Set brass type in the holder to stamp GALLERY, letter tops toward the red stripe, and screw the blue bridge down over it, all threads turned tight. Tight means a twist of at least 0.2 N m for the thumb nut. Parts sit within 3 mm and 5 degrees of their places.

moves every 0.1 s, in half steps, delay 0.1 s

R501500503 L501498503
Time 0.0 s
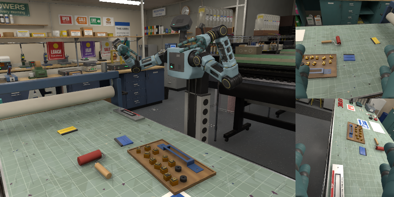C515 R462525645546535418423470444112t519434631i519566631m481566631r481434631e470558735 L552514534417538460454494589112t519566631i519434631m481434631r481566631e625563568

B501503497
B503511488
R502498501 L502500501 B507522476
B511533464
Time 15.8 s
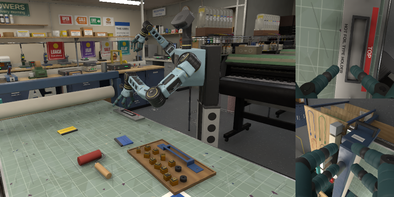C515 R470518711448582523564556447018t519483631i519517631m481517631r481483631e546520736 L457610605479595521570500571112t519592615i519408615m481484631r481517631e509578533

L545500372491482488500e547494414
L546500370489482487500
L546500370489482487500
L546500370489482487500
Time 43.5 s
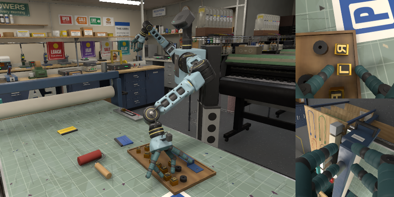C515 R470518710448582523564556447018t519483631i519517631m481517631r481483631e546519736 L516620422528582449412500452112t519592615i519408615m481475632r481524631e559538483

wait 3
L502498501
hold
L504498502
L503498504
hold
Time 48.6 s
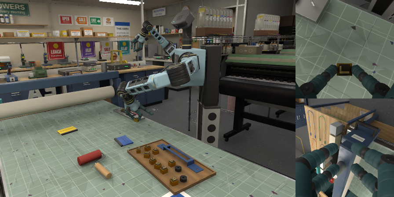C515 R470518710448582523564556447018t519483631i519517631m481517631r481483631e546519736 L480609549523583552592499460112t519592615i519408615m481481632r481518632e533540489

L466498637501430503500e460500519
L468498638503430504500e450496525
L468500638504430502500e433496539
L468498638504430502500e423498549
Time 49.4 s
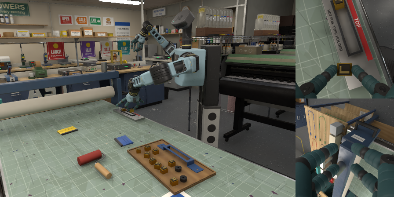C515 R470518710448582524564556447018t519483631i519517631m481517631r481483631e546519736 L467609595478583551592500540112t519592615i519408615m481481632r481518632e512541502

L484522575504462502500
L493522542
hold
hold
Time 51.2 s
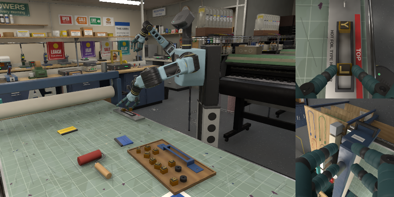C515 R470518711448582523564556447018t519483631i519517631m481517631r481483631e546519736 L463613610464582545578500562112t519592615i519408615m481481632r481518632e503547515

L504520497
L501514498
hold
hold
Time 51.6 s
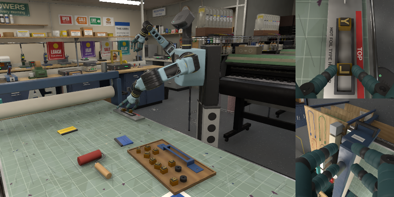C515 R470518711448582523564556447018t519483631i519517631m481517631r481483631e546519736 L463617610463581545578500563112t519592615i519408615m481481632r481518632e503550514

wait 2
L503500499501502498500
L500504500e495494504
L500510500
L501512498
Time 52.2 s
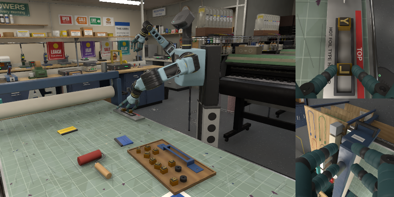C515 R470518711448582523564556447018t519483631i519517631m481517631r481483631e546519736 L463617610464581546578500562112t519592615i519408615m481481632r481518632e503550515

L504512497
L504508497
hold
hold
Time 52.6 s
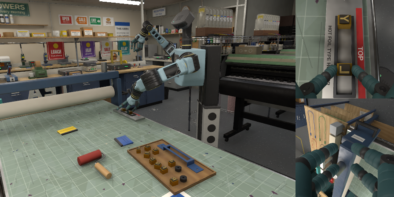C515 R470518711448582523564556447018t519483631i519517631m481517631r481483631e546519736 L463619610464581546578500562112t519592615i519408615m481481632r481518632e503550515

hold
Lm500496500r500504500
Lm500493500r500506500
Lm500492500r500508500
Lm500495500r500505500
Lm500500499r500501500
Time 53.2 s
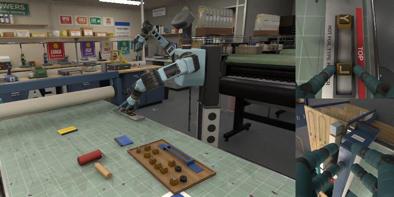C515 R470518711448582523564556447018t519483631i519517631m481517631r481483631e546519736 L463619610464581546578500562112t519592615i519408615m481476632r481523632e503551515

Lm500503500r500498500
hold
Lm500502500
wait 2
L501484498
L502468496
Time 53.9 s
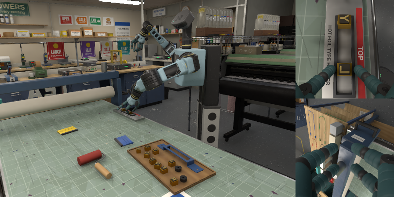C515 R470518711448582523564556447018t519483631i519517631m481517631r481483631e546519736 L463619610464581546578500562112t519592615i519408615m481477631r481523632e503551515

L506448481500496500500
L515444460500492500500
L523456424500486500500e544470437
L532476396500480500500e566478422
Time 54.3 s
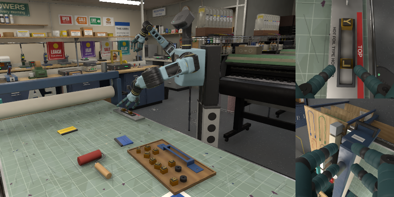C515 R470518711448582523564556447018t519483631i519517631m481517631r481483631e546519736 L464611607463581545577500564112t519592615i519408615m481477631r481523632e505547512

L537492374500476500500e587480411
L541498367500472500500
L543500364498472499500
L543500364498472499500
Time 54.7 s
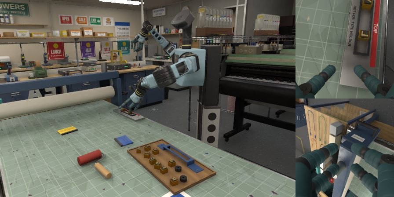C515 R470518710448582523564556447018t519483631i519517631m481517631r481483631e546519736 L470609586456581539567500574112t519592615i519408615m481477631r481523632e518544497

L543502364498472499500
L541502363498472499500
L541502363498472499500
L541502363500472500500
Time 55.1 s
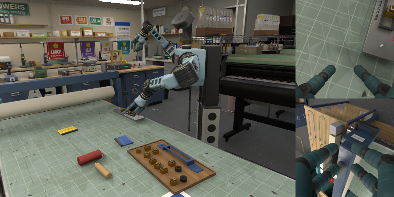C515 R470518710448582523564556447018t519483631i519517631m481517631r481483631e546519736 L476609562451581532554500584112t519592615i519408615m481477631r481523632e541541486

L541500363500472500500
L543500364500472500500e637472504
L540500365498472499500e626470516
L540500365498472499500e612472525
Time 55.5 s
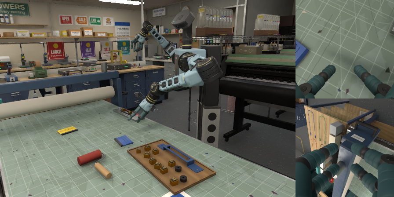C515 R470518710448582523564556447018t519483631i519517631m481517631r481483631e546519736 L483610539446581523539500592112t519592615i519408615m481477631r481523632e566535484

L540500365498472499500e596470530
L542500366498472499500
L542498366498472499500
L542498366498472499500
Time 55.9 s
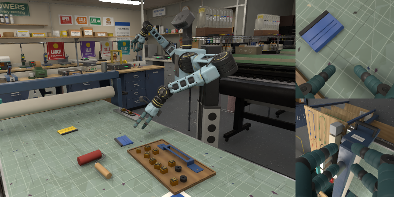C515 R470518710448582523564556447018t519483631i519517631m481517631r481483631e546519736 L490610515444581514524500597112t519592615i519408615m481477631r481523632e584530488

L540498365500472500500e541470525
L540500365500472500500e534478521
L540498365500472500500e529490518
L540498365498474499500e520500513
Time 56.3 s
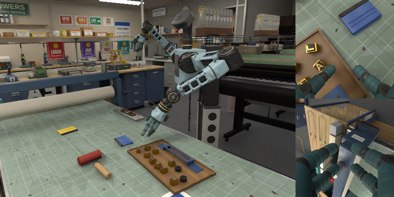C515 R470518710448582523564556447018t519483631i519517631m481517631r481483631e546519736 L496610492442581505507499600112t519592615i519408615m481477631r481523632e592524492

L539498366498474499500e518508510
L539498366498472499500e515518506
L539500366498472499500
L542500366498472499500
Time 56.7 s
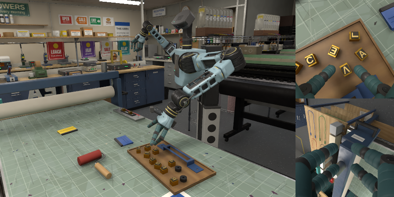C515 R470518710448582523564556447018t519483631i519517631m481517631r481483631e546519736 L503609468443582496492499600112t519592615i519408615m481477631r481523632e596525494

L541500367498472499500
L539500366498472499500
L539500366497472501500
L539500366498472499500
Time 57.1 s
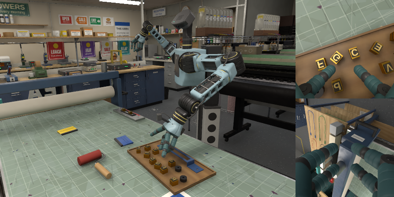C515 R470518710447582523564556447018t519483631i519517631m481517631r481483631e546519736 L509609445444582487476499597112t519592615i519408615m481477631r481523632e595530494

L539500371498472499500
L535502378498474499500
L526516403498478499500
L518530430498484499500
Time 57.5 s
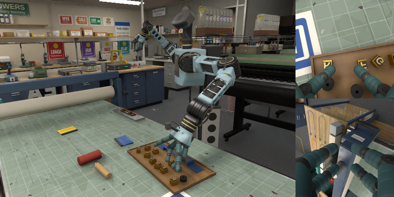C515 R470518710447582523564556447018t519483631i519517631m481517631r481483631e546519736 L516610422447582478461499592112t519592615i519408615m481477631r481523632e590535491

L509528462
hold
hold
hold
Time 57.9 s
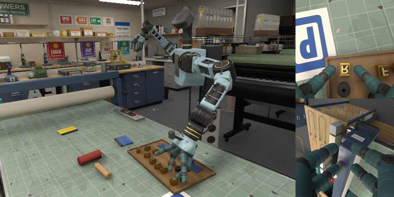C515 R470518710448582523564556447018t519483631i519517631m481517631r481483631e546519736 L517614415448582475456500590112t519592615i519408615m481477631r481523632e585539488

hold
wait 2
L501498503
hold
hold
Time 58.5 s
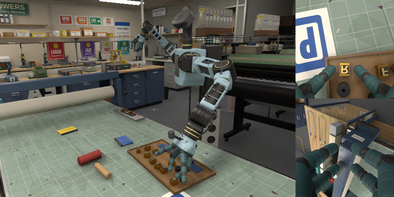C515 R470518710448582524564556447018t519483631i519517631m481517631r481483631e546519736 L517614416448582475456500590112t519592615i519408615m481477631r481523632e584539488

L503498504
hold
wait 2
L502504501
L502514501
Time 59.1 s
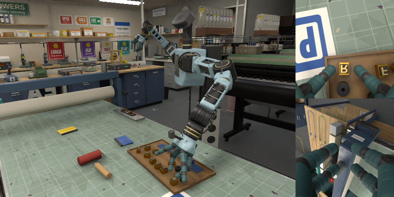C515 R470518710448582523564556447018t519483631i519517631m481517631r481483631e546519736 L518614416448582475456500590112t519592615i519408615m481477631r481523632e585539488

L503526499
L503536499
L502534501
L500526500
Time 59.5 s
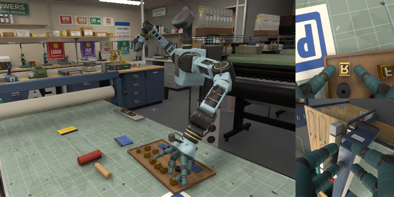C515 R470518710448582523564556447018t519483631i519517631m481517631r481483631e546519736 L518618416448582475456500590112t519592615i519408615m481477631r481523632e584541488

L499514502
hold
hold
hold
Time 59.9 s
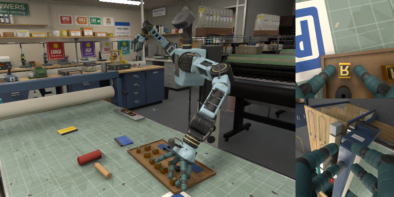C515 R470518710448582523564556447018t519483631i519517631m481517631r481483631e546519736 L517622416448582475456500590112t519592615i519408615m481477631r481523632e582542488

Lm500507500r500492500
hold
L502498501m500508500r500492500
hold
Lm500505499r500495499
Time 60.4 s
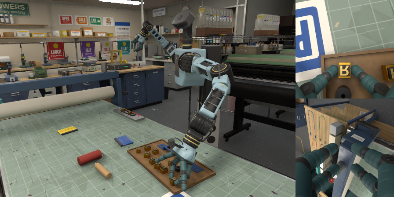C515 R470518710448582523564556447018t519483631i519517631m481517631r481483631e546519736 L517622416448582475456500590112t519592615i519408615m481483632r481517632e582542488

Lm500508499r500493498
Lm500510497r500490496
Lm500511496r500490496
Lm500512496r500489496
Lr500488496
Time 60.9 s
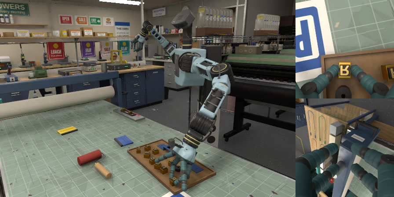C515 R470518710448582523564556447018t519483631i519517631m481517631r481483631e546519736 L518622416448582475456500590112t519592615i519408615m481484632r481516632e582542488

hold
hold
L502486501
L501472503
L500448509500506500500
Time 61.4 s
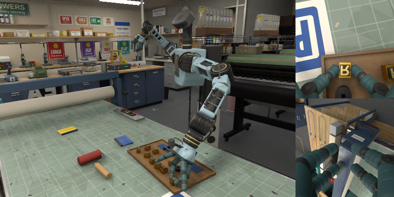C515 R470518710448582524564556447018t519483631i519517631m481517631r481483631e546519736 L518621416448582475456500590112t519592615i519408615m481485632r481516632e582542488

L495434522500518500500
L486438550500544500500
L476454581499572502500
L467474605499596502500
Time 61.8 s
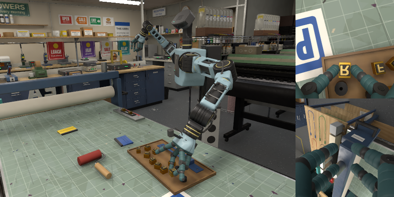C515 R470518710448582524563556447018t519483631i519517631m481517631r481483631e546519736 L517612419447582480465500594112t519592615i519408615m481485632r481516632e586539489

L461488622499610502500
L458496627502616501500
L456498631502620501500
L453498632503620499500
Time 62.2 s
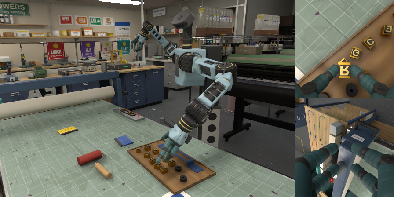C515 R470518710448582524563556447018t519483631i519517631m481517631r481483631e546519736 L511609439444582512523501597112t519592615i519408615m481485632r481516632e586541489

L454498634502620501500
L454498634500620500500
L454496634502620501500
L453498636501620498500
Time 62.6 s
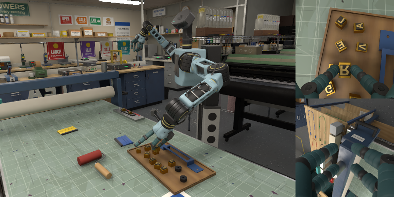C515 R470518710448582524564556447018t519483631i519517631m481517631r481483631e546519736 L503609462466582545581501559112t519592615i519408615m481485632r481516632e576541486

L453498636501620498500
L452498638501620498500
L454498639500620500500
L454498639500618500500
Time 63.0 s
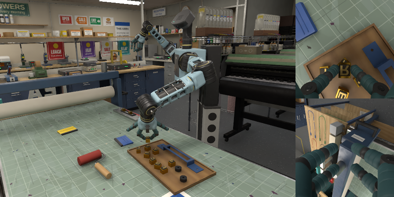C515 R470518710448582524564556447018t519483631i519517631m481517631r481483631e546519736 L495609485504582556600500492112t519592615i519408615m481485632r481516632e559538483

Re498500499 L455498640500618500500e367480525
L455496640501618498500e360480539
L456496638500616500500e357476556
L457496641500616500500
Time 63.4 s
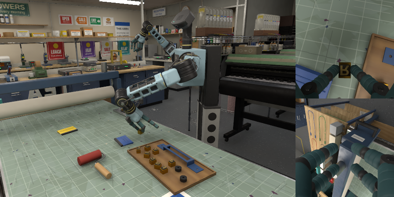C515 R470518710448582524563556447018t519483631i519517631m481517631r481483631e546519736 L488609508541582539570499429112t519592615i519408615m481485632r481516632e537535487

L458498639502616501500
L459498642502616501500
L460498640502616501500e382494616
L462498641500616500500e392494630
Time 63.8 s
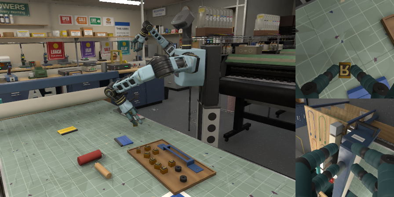C515 R470518710448582524564556447018t519483631i519517631m481517631r481483631e546520736 L481609531557582504507499400112t519592615i519408615m481485632r481516632e513532501

L463498639500616500500e409492637
L464498640500616500500e424500643
L464498640502616501500e442498644
L465498638502616501500e458498639
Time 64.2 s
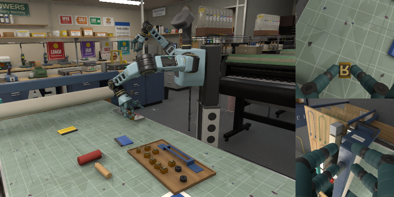C515 R470518711448582524564556447018t519483631i519517631m481517631r481483631e546520736 L473609554547581466441499419112t519592615i519408615m481485632r481516632e496531524

L466500637502616501500e473498633
L465498634502616501500e485496624
L466500632502616501500e496492612
L465500631502616501500e502494604
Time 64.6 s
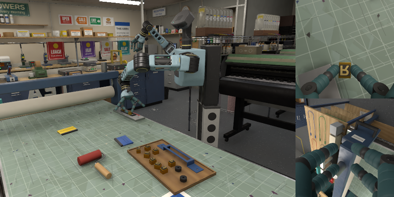C515 R470518711448582523563556447018t519483631i519517631m481517631r481483631e546519736 L466609578514581444403500476112t519592615i519408615m481485632r481516632e491531547

L466500629502616501500e507492591
L466498625502614501500e511488572
L468500617502608501500
L474512593504586502500
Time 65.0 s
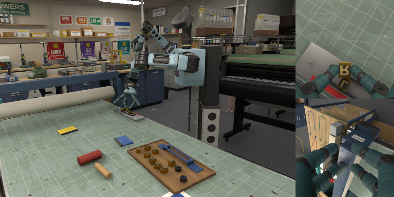C515 R470518711448582523564556447018t519483631i519517631m481517631r481483631e546519736 L459609601476582447410501543112t519592615i519408615m481485632r481516632e492530564

L481524565504562502500
L489522533504534502500
hold
L498504499
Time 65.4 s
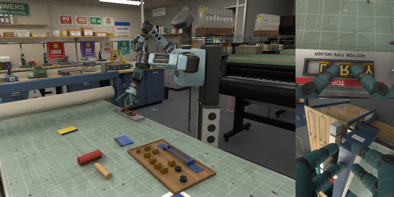C515 R470518711448582523564556447018t519483631i519517631m481517631r481483631e546519736 L455612615456582463436501577112t519592615i519408615m481484632r481516632e493531570

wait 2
L502498496
hold
L503498495
L503498495
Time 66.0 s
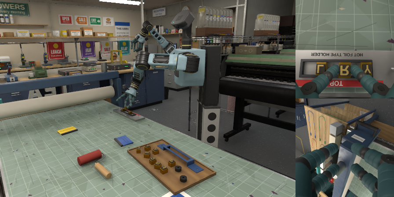C515 R470518711448582523564556447018t519483631i519517631m481517631r481483631e546519736 L455613615455582464437500578112t519592615i519408615m481484632r481516632e493531569

L503498495
hold
L502498496
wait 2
L501504498496500498500
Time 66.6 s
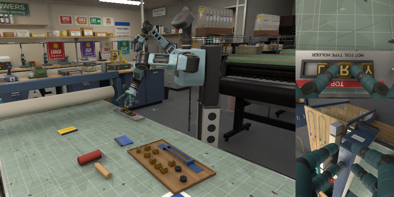C515 R470518711448582523564556447018t519483631i519517631m481517631r481483631e546519736 L455613615455582464437500578112t519592615i519408615m481484632r481516632e493531569

L502512501495500497500
L502518501e500530512
L502520501e500532504
L503514499e500526500
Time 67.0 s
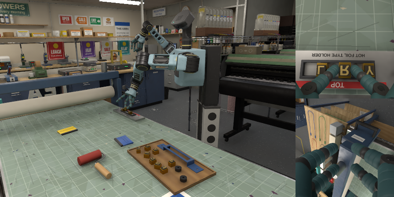C515 R470518711448582523564556447018t519483631i519517631m481517631r481483631e546519736 L455615615456581462437503578112t519592615i519408615m481484632r481516632e493533570

L502506496499500502500
hold
hold
hold
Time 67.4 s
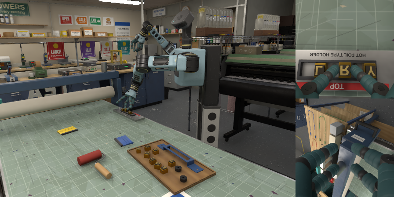C515 R470518711448582523564556447018t519483631i519517631m481517631r481483631e546519736 L455617615456581461437503578112t519592615i519408615m481484632r481516632e493535570

hold
hold
L503500499
hold
hold
L503498499
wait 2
L503498499503498499500
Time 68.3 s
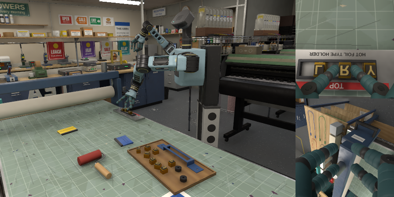C515 R470518711448582523564556447018t519483631i519517631m481517631r481483631e546519736 L455617615456581461437503578112t519592615i519408615m481484632r481516632e493536570

L500500500
L500504500
L501510498
L503512499
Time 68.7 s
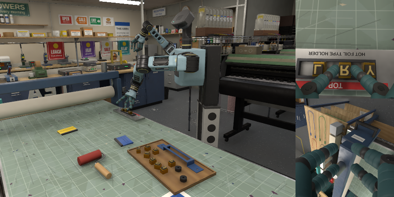C515 R470518711448582523564556447018t519483631i519517631m481517631r481483631e546519736 L455617616457582462436502577112t519592615i519408615m481484632r481516632e493536570

L503510499
L501506498
L502502496
hold
